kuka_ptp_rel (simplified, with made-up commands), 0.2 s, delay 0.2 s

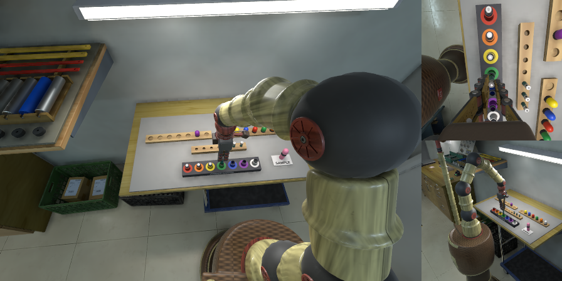R joints -20 -1 32 110 0 39 -76, 444 154 133, 0 0 -100, 99 12 0, 12. Torso joints 286. Camera 47 196 860, 55 2 -83, 3 -100 0

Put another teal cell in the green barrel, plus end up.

PTP_REL {A1 -0.17, A2 0.18, A3 0.26, A4 0.06, A5 0.00, A6 -0.49, A7 0.17}
GRIP(0.0)
